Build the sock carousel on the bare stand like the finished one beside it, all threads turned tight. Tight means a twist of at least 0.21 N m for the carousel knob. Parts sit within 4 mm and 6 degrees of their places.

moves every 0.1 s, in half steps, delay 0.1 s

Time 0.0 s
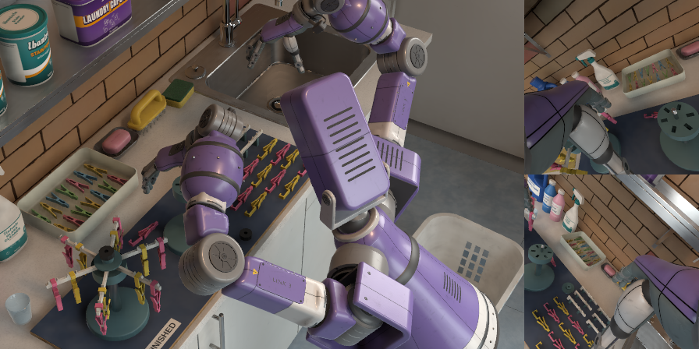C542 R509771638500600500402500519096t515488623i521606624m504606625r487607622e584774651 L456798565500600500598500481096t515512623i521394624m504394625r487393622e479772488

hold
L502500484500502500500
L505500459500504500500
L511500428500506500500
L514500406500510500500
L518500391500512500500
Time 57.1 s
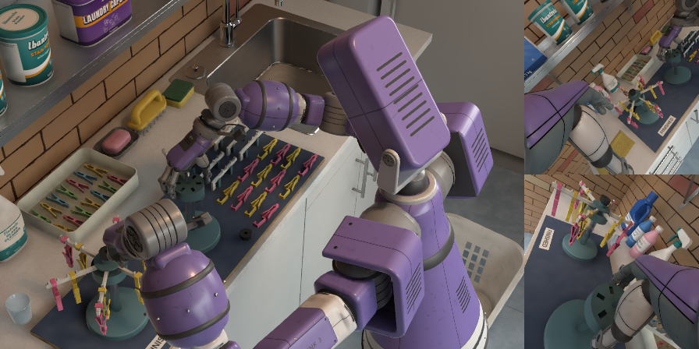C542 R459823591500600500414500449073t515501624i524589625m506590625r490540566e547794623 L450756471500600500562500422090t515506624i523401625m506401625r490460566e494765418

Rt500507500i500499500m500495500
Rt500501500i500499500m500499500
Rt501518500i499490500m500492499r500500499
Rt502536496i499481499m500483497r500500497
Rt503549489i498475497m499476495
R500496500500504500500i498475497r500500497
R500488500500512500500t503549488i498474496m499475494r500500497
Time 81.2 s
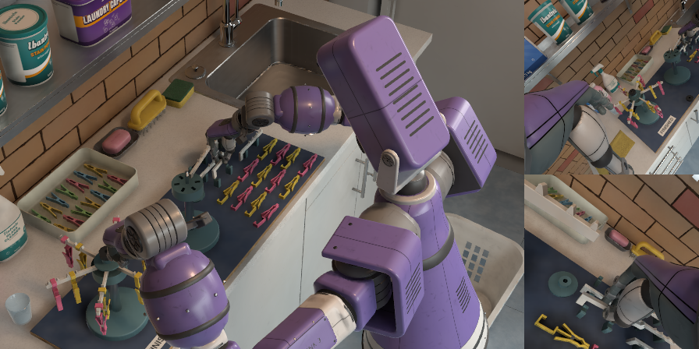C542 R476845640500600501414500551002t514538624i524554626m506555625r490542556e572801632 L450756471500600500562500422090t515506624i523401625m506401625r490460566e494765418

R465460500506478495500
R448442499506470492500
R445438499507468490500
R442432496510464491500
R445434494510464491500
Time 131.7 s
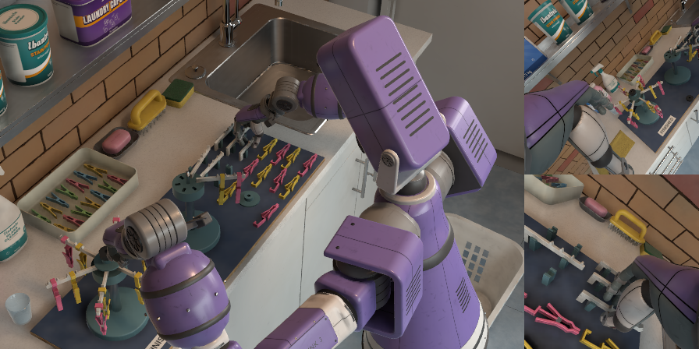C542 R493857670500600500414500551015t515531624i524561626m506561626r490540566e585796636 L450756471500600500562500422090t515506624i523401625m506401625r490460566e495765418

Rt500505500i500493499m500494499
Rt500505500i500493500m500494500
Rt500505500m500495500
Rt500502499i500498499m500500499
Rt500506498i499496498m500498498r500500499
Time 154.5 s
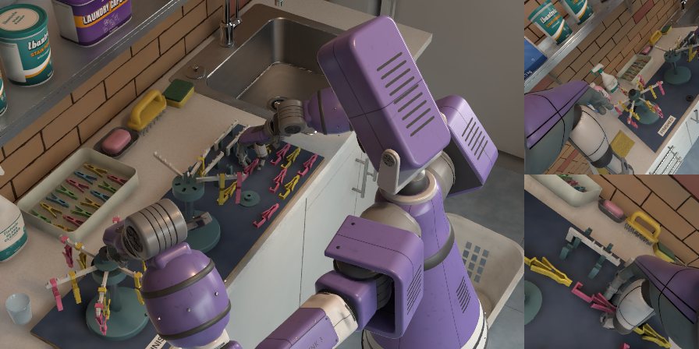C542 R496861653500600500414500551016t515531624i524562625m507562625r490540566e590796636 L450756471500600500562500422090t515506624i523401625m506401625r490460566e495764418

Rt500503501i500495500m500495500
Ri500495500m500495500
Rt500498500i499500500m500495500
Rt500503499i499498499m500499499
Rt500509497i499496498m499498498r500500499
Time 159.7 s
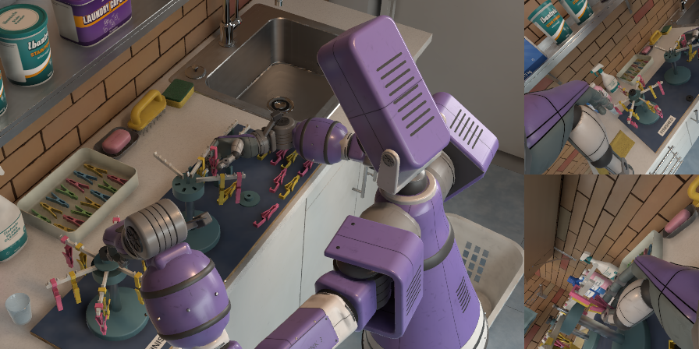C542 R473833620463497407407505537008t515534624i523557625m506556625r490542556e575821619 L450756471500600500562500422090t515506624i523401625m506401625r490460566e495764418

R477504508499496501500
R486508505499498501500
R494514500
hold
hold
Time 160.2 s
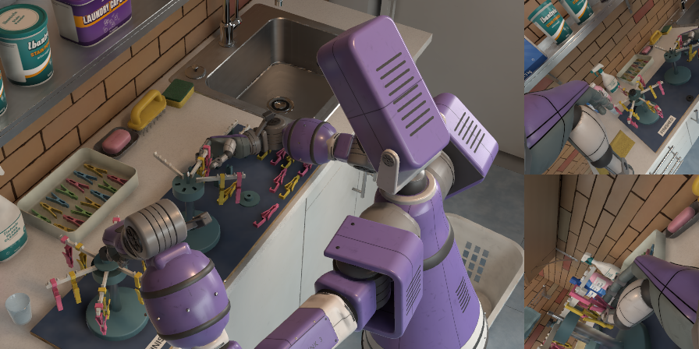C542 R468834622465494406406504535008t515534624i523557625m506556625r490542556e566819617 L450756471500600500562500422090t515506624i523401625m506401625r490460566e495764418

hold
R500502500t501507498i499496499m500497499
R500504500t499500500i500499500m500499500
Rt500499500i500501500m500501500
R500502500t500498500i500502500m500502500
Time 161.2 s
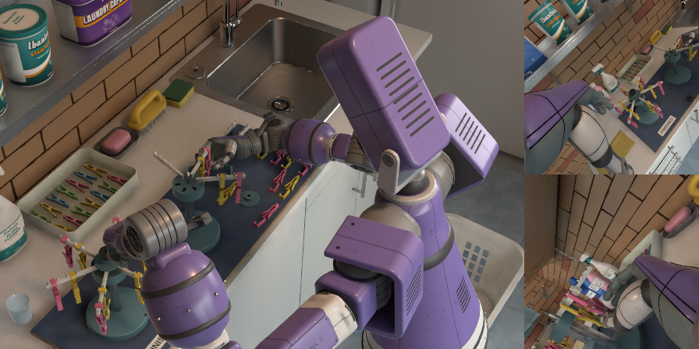C542 R470835625466495406406504534027t515525624i523567626m506567626r490541559e564818618 L450756471500600500562500422090t515506624i523401625m506401625r490460566e495764418

R502474514524488505500t500482500i500518500m500518500r500499506
R496464498531484507500t500482500i500518500m500518500
R495460488534482507500t500482500i500518500m500518500r500500503
R494460484534482507500t500485500i500515500m500515500
R493462487532484506500
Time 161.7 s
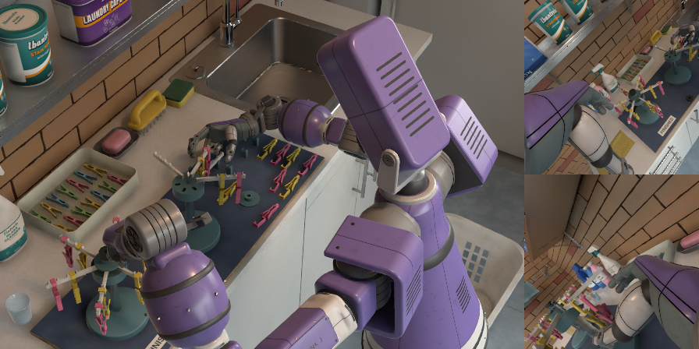C542 R470828625478518404403491521083t514498625i524595626m506595626r490540565e561810622 L450756471500600500562500422090t515506624i523401625m506401625r490460566e495764418

R492460486534484507500
R494460484534482507500t501500500
R494462481534482507500
R492462483532484506500
R492466480532484506500
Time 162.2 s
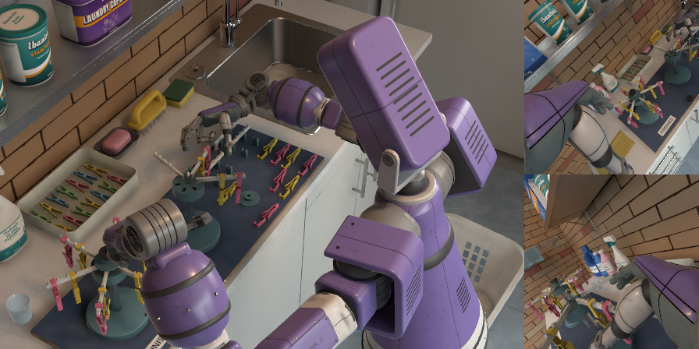C542 R468819621490545411402482502090t515495625i524599626m506599626r490540566e559803626 L450756471500600500562500422090t515506624i523401625m506401625r490460566e495764418

R492468480531484507500
R492472477532482508500e491470511
R491474476532482508500
R491476473532484506500
R491478470532484506500
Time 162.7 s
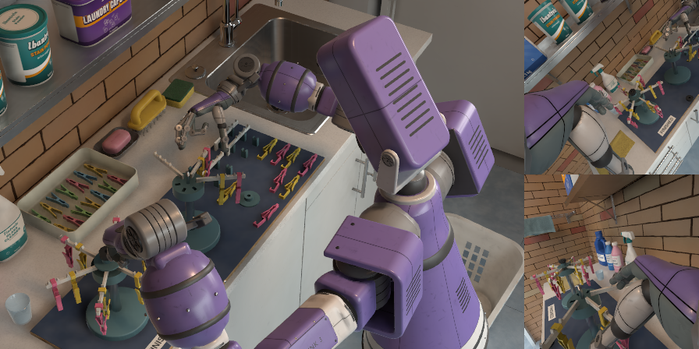C542 R466813615499569427404479481090t515494625i524599626m506599626r490540566e556795628 L450756471500600500562500422090t515506624i523401625m506401625r490460566e495765418

R490482468534484507500
R489486467534482507500
R489486467532482508500
R490490463534482507500
R489494461532484506500
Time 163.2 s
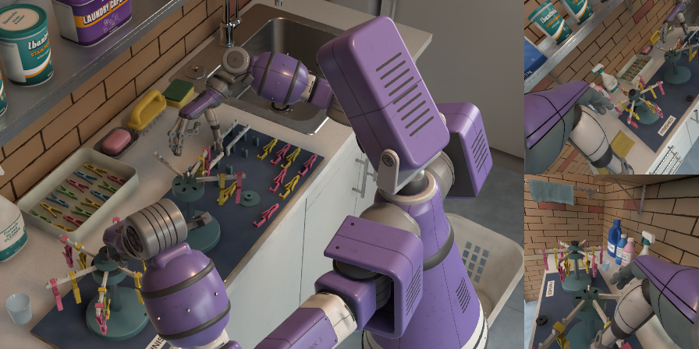C542 R464810608504587452410482460090t515494625i524599626m506599626r490540566e552790628 L450756471500600500562500422090t515506624i523401625m506401625r490460566e495765418

R489496461531484507500
R489496459532484508500
R489498459534484507500
R489498459532484506500
R489500459532482506500
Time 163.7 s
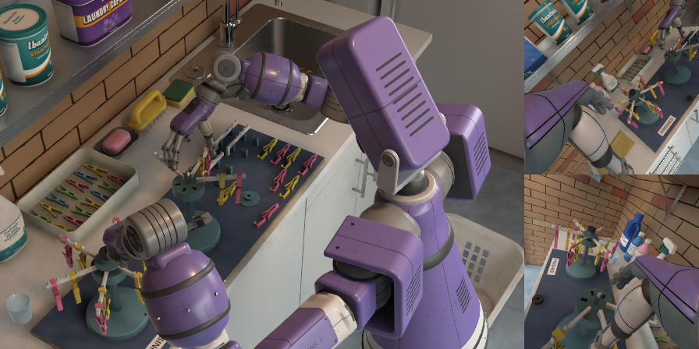C542 R461809598503598480418491443090t515494625i524599626m506599626r490540566e548787626 L450756471500600500562500422090t515506624i523401625m506401625r490460566e495765418

R489504461531482507500
R492510464528486507500
R494520476520490504500e493494495
R498528489
R500522500
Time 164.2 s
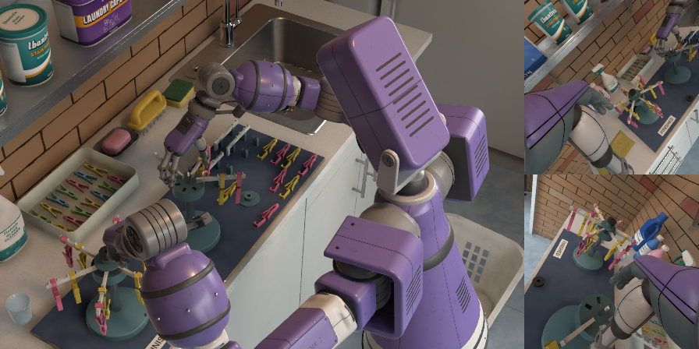C542 R459813591501600500425501434090t515494625i524599626m506599626r490540566e544785624 L450756471500600500562500422090t515506624i523401625m506401625r490460566e495765418

hold
hold
hold
R499520499501500501500
R499540499
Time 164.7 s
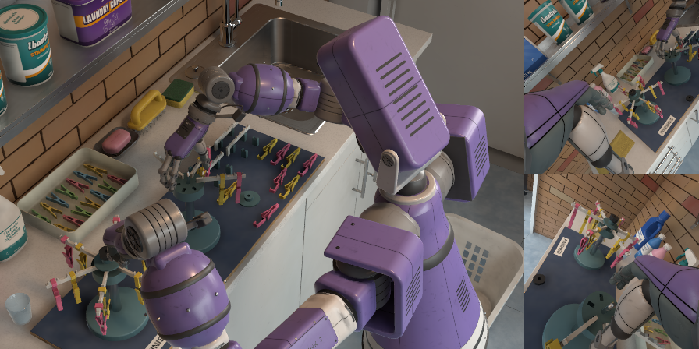C542 R459815592500600500425500434090t515494625i524599626m506599626r490540566e545786624 L450756471500600500562500422090t515506624i523401625m506401625r490460566e495765418

R500546500
R499536501
R499520501
hold
hold
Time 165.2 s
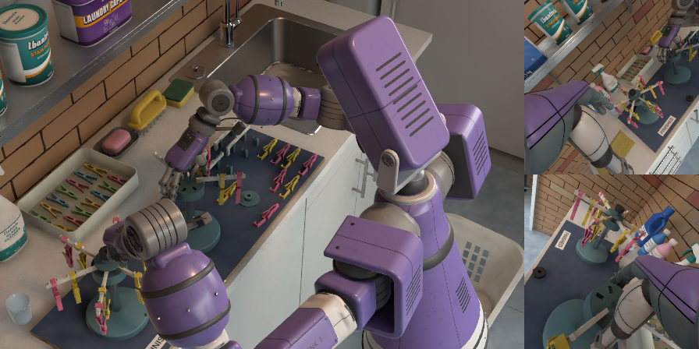C542 R459823592500600501425500434090t515494625i524599626m506599626r490540566e546790623 L450756471500600500562500422090t515506624i523401625m506401625r490460566e495765418

R501500499
hold
Rt500502500i500499500m500498500
Rt500504500i500497500m500496500
hold
Rt500503500i500497500m500496500
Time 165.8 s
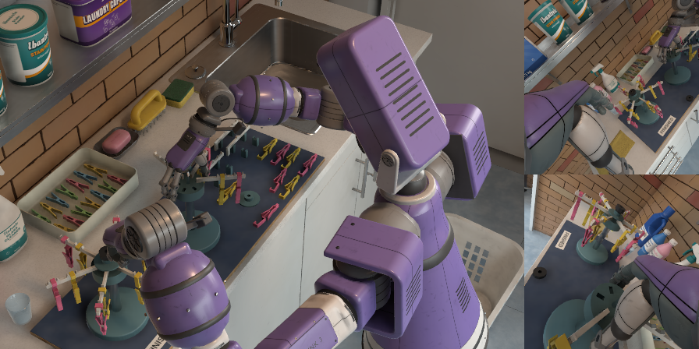C542 R459823591500600501425500434083t515498625i523596626m506596626r490540566e546790624 L450756471500600500562500422090t515506624i523401625m506401625r490460566e495765418

Rt500503500i500497500m500496500
Rt500503500m500496500
Rt500503500i500497500m500495500
Rt500503500m500495500
Rt500503500i500497500m500495500
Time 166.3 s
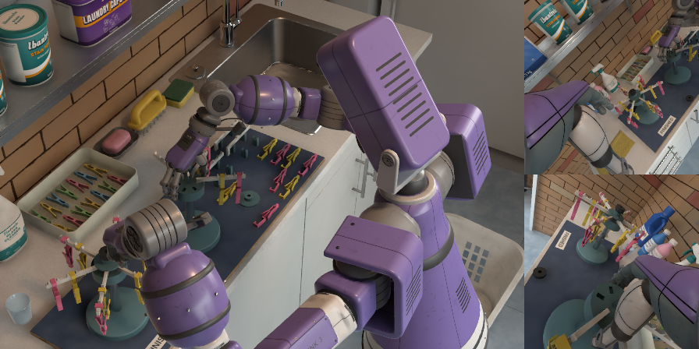C542 R459823592500600501425500434074t515502625i523592626m506589626r490540566e546790624 L450756471500600500562500422090t515506624i523401625m506401625r490460566e495765418

Rt500503500m500495500
Rt500498500i500497500m500500499
hold
Ri500498500m500501500
Ri500497499
Rt500499499
Rt500499500i500501500
Rt500517501i500493501m500491499r500501499
Rt501536497i499484500m500482497r500500497
Rt503549490i498475497m499475494r500500497
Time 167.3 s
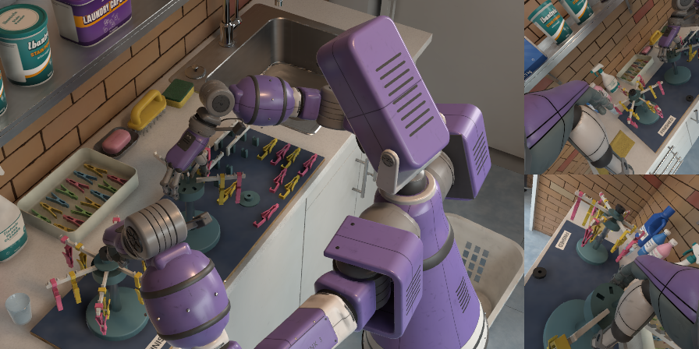C542 R459823591500600501425500434068t515504625i524587626m506587625r490540565e546790624 L450756471500600500562500422090t515506624i523401625m506401625r490460566e495765418

Rr500500497
R500498500500502500500i498475496m500475494r500500497
R499492501500508500500
R499486501500516500500t503546489r500501497
R500484500499526501500i498476497r500501497
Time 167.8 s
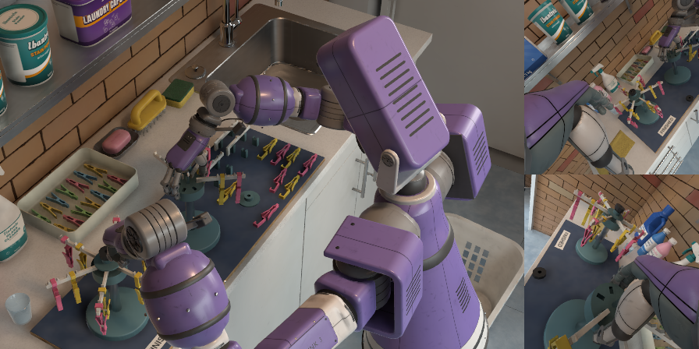C542 R459823591501600501423501436066t514506625i524586626m507587625r490540560e546790624 L450756471500600500562500422090t515506624i523401625m506401625r490460566e495765418

R500486500499534501500
R501486499500538503500r500501498
R500486497500540503500
R500486497499538501500
R499488499500538500500t505546489r500501499
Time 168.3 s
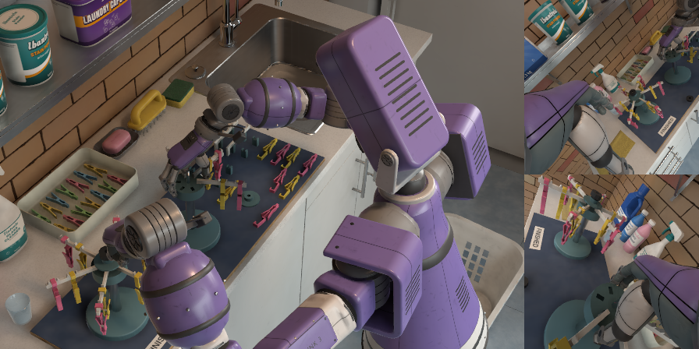C542 R459822592500600500407500464066t515506625i524586626m507587625r490542557e549790626 L450755471500600500562500422090t515506624i523401625m506401625r490460566e495765418

R501490499500538500500
R501490499500538500500e497490500
R501490499500538500500
R501488499500538500500
R502490496500538500500
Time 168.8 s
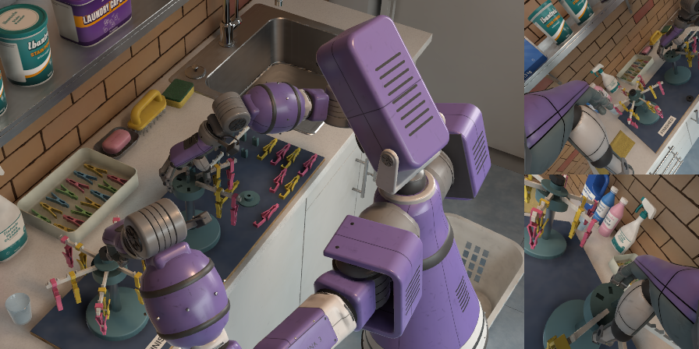C542 R459822592500600500400500497066t516506625i524586626m507586625r490543556e549790625 L450755471500600500562500422090t515506624i523401625m506401625r490460566e495764418

R501492499500538500500
R501490499500538500500
R501490499500536500500
R501498499500526500500
R501504499500514500500
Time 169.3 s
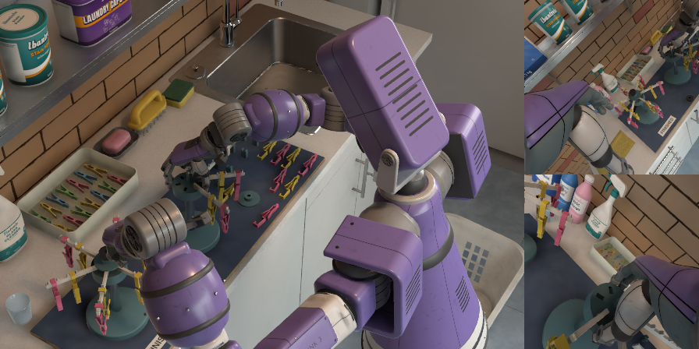C542 R459822591500600500405500530066t517506625i524586626m507586625r490543556e546791623 L450756471500600500562500422090t515506624i523401625m506401625r490460566e495764418

R501502499501506499500
hold
R504500499
hold
hold
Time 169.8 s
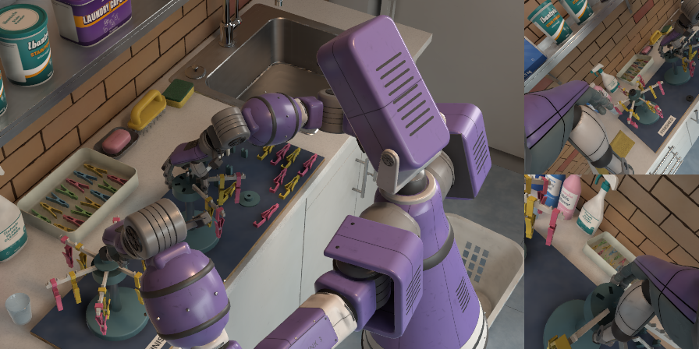C542 R459823591500600500406500534065t516506625i524586626m507586625r490543556e545791622 L450756471500600500562500422090t515506624i523401625m506401625r490460566e495764418

Rt502541492i498478497m499478495
Rt501519499i499490500m500490499
Rt500499500i500501500m501500500
Rt500499500m500501500
Rt500499500i500501500m500501500
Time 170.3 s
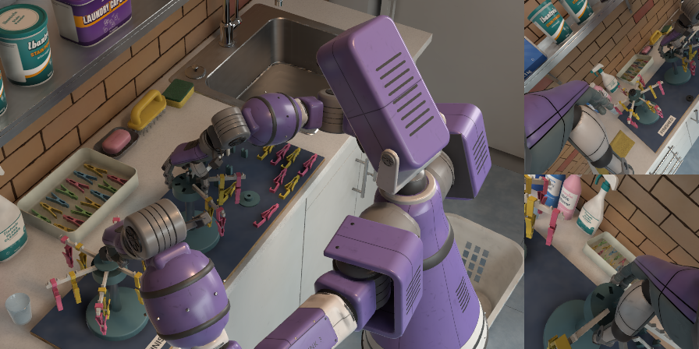C542 R459823591500600500406500534069t516504625i524588626m507588626r490543556e545791622 L450756471500600500562500422090t515506624i523401625m506401625r490460566e495764418

Rt500499500i500501500m500501500
Rt500496500i500503500m500503500
Rt500492500i499510500m500509500r500498504
Rt499491499i499512499m500512499r500497506
Ri499507499m500507499r500497507
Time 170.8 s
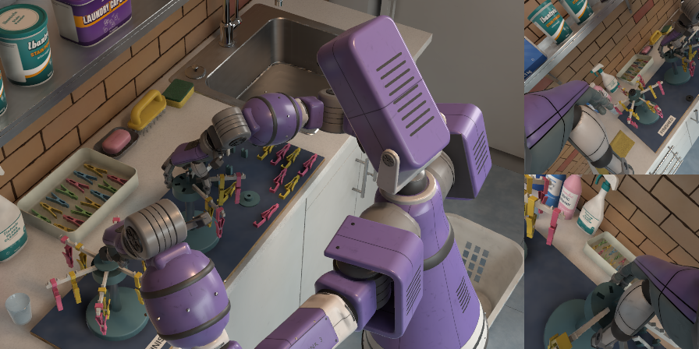C542 R459823591500600500406500534083t516498625i524596626m507595626r490542558e545791622 L450756471500600500562500422090t515506624i523401625m506401625r490460566e495764418

Rt499498500i500501500r500499506
Rm500499500
R500498500
R500482500
R500458500r500500501
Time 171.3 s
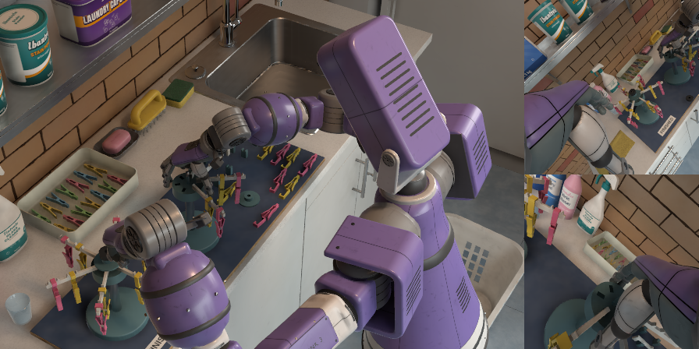C542 R459823591500600500406500534091t515494625i524599626m507600625r490540565e545791622 L450756471500600500562500422090t515506624i523401625m506401625r490460566e495764418

R499448499
R500454500
R500470500
R500486500
hold
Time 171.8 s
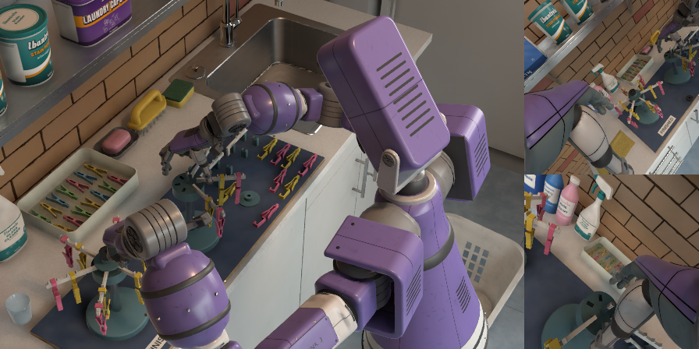C542 R459813591500600501406500534090t515494625i524599626m507600625r490540566e543787622 L450756471500600500562500422090t515506624i523401625m506401625r490460566e495764418

hold
hold
hold
hold
hold
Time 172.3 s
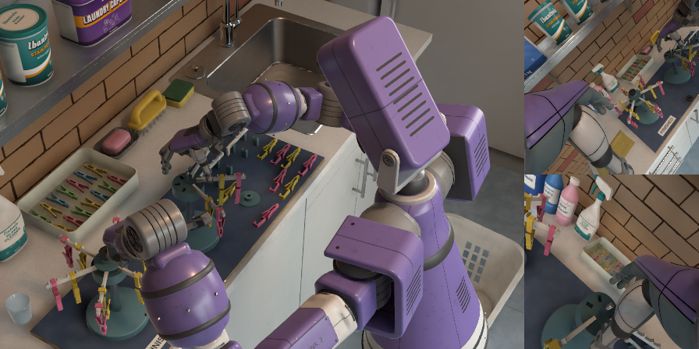C542 R459813591500600501406500534090t515494625i524599626m507600625r490540566e543786622 L450756471500600500562500422090t515506624i523401625m506401625r490460566e495764418

R506488521t500504500i500495500m500494501e512488513
R514474547500502500500t500510500i500490500m500488501e525480524
R521460576500504500500t500510500i500489500m500488500e535476533
R525456589500504500500t500509499i500490499m500489499e541476533
R527456597500504500500t500509500i500489500m500488500
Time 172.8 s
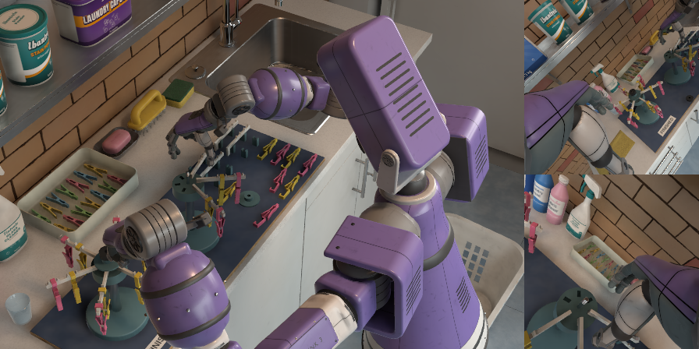C542 R463806605500600501406500535067t515505625i524587626m507587625r490540566e550782628 L450756471500600500562500422090t515506624i523401625m506401625r490460566e495765418

R529462599500506500500t500510500i500488500m500488500
R530498595500506500500t500511500i500488500m500488500
R529534585500508500500t500509500i500488500m500487500
R524574565500508500500t500509500i500488500m500488500
R518596540500508500500t500510500i500495500m500495500
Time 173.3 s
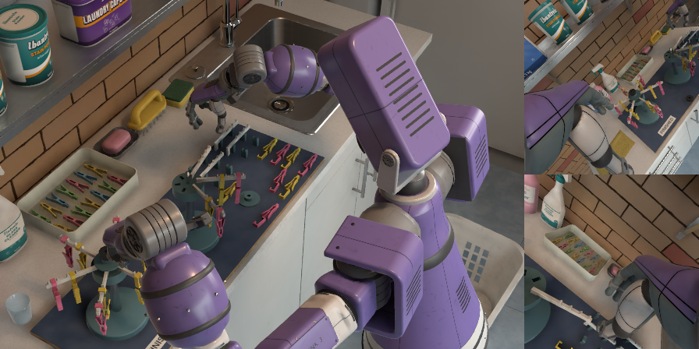C542 R470808627500600500409500541034t515519625i524569626m507567626r490540566e562783634 L450756471500600500562500422090t515506624i523401625m506401625r490460566e495764418

R512610527500506500500t500511500i500495500m500496500e534540504
R506604527500508500500t501510498i499494499m500494498r500500499
R497600541500508500500t500501500i500497500m500498500r500501500
R485588557501510501500t500504499i500498499m500498499
R478578564501510501500t501516495i499493497m499494497r500500498
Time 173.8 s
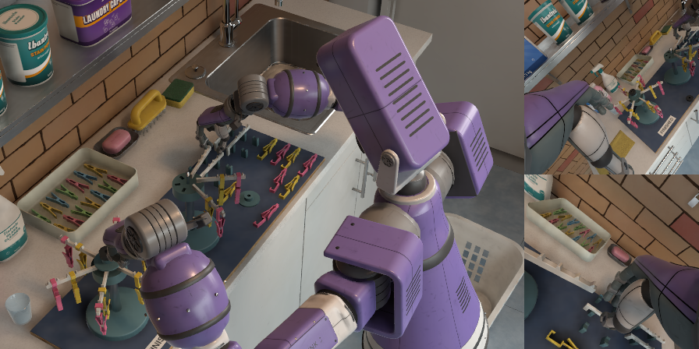C542 R470835637500600500412500547018t515529624i524562625m507562625r490541566e567793634 L450756471500600500562500422090t515506624i523401625m506401625r490460566e495765418

R476566560500508500500t500501500i500501500m500502500r500499500
R484552539
R492540512501502501500r500500501
R499522501
hold
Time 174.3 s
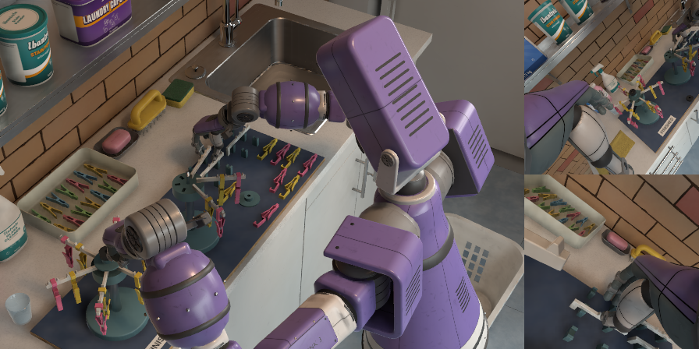C542 R467848646500600500414500551018t515531624i524563625m507564625r490540566e564798631 L450756471500600500562500422090t515506624i523401625m506401625r490460566e495765418

hold
hold
R500520500
R499540499
R499546499499500499500
R499536501
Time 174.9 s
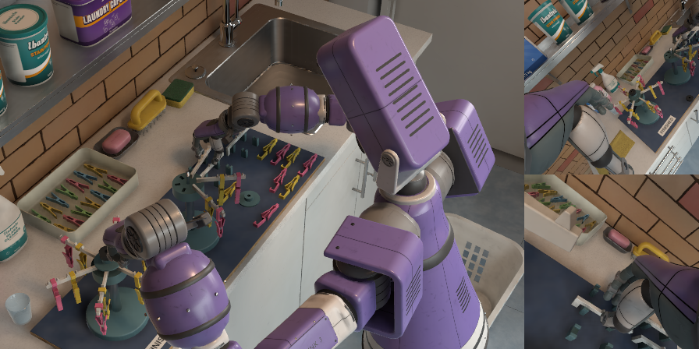C542 R467853646500600500414500551018t515531624i524563625m507564625r490540566e563800629 L450756471500600500562500422090t515506624i523401625m506401625r490460566e495765418

R500520500
R501508499
hold
hold
Rt500503500i500498500m500498500
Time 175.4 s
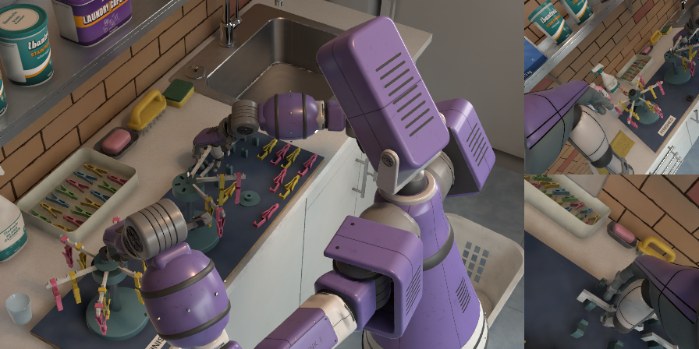C542 R467857646500600500414500551018t515531624i524563625m507564625r490540566e563801629 L450756471500600500562500422090t515506624i523401625m506401625r490460566e495765418

Rt500505500i500496500m500496500
hold
Rt500504500i500496500m500496500
Rt500504500i500496500m500496500
Ri500496500m500496500
Rt500504500i500496500m500496500
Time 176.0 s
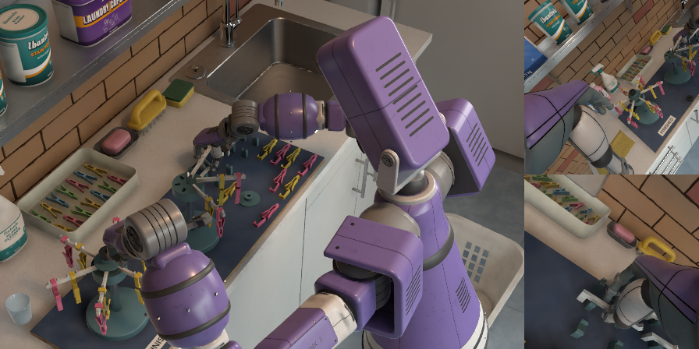C542 R467857646500600500414500551006t515537624i524557625m507558625r490540566e563801629 L450756471500600500562500422090t515506624i523401625m506401625r490460566e495765418

Rt500499500i500495500m500496500
Rt500501500i500499500m499500500
Rt500506498i499498499m499499499r500500499
Rt501512496i499498498m500498498r500500497
Rt501513496i499496498m500495498
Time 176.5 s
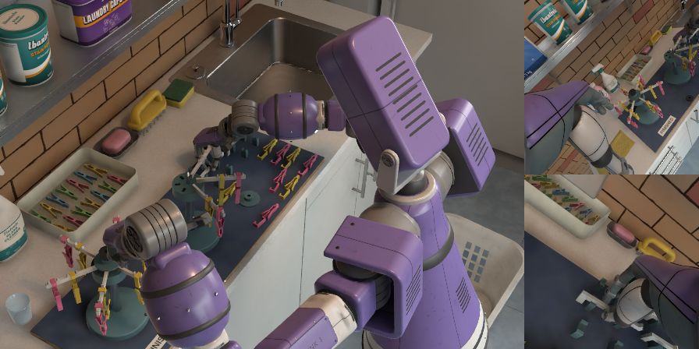C542 R467857646500600500414500551003t515537625i524555626m506556625r490540565e563801629 L450756471500600500562500422090t515506624i523401625m506401625r490460566e495765418

R500498500t501511496i499495498m500495498r500500497
R499484501i499494498r500500497
R499468501e501482507
R500458500r500500497e501476510
R501456499
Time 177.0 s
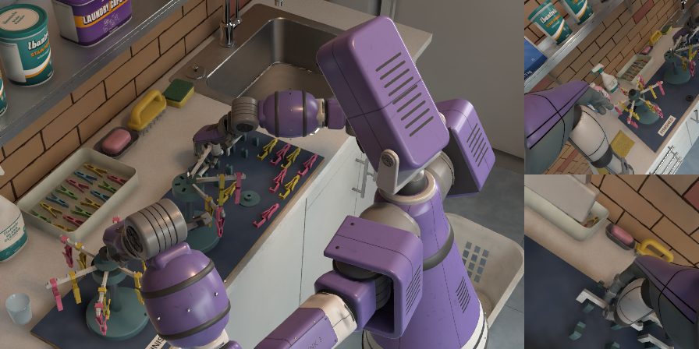C542 R467852646500600500414500551002t515539624i524555625m506556625r490540561e563798630 L450756471500600500562500422090t515506624i523401625m506401625r490460566e495764418

R501464499r500501497
R500474500
R499488501
Rr500501499
hold
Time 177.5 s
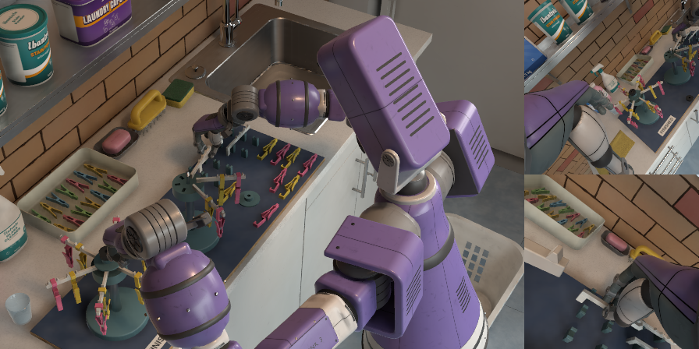C542 R467845646500600500414500551002t515539624i524555625m506556625r490541557e563796631 L450756471500600500562500422090t515506624i523401625m506401625r490460566e495764418

hold
R489478494503488497500r500501499
R476456489507476493500
R467440484509468492500
R465440483509464489500
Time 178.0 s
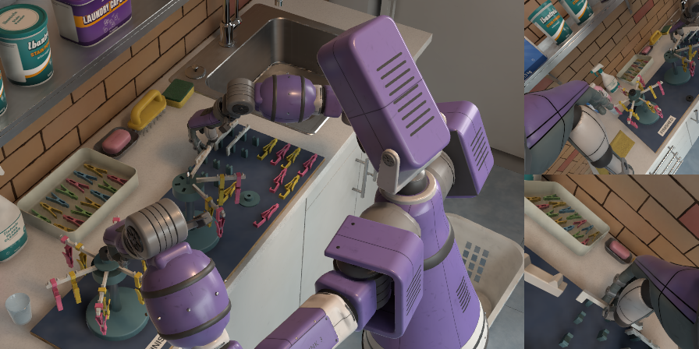C542 R463838644504600504408502538002t515539624i524555625m506556625r490543556e559792630 L450756471500600500562500422090t515506624i523401625m506401625r490460566e495764418

R466438477509464489500
R470440473510464491500
R472446463510462491500
R473450456510462491500
R478458447510464491500
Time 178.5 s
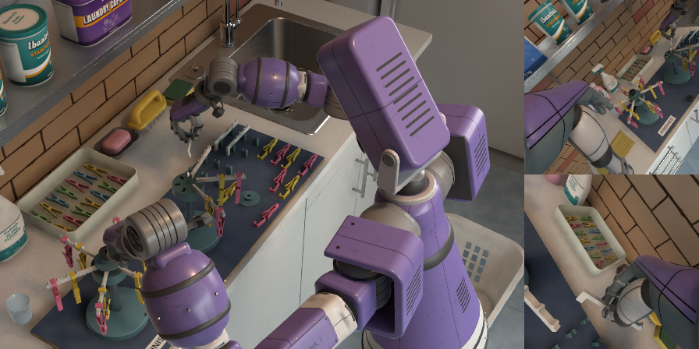C542 R455823636510598515401509506002t515539624i524555625m506556625r490543556e548784627 L450756471500600500562500422090t515506624i523401625m506401625r490460566e495764418

R481460438510464488500
R484464433510464488500
R484464433510464491500
R486466431510464491500e470472479
R486466431509464489500e466468475
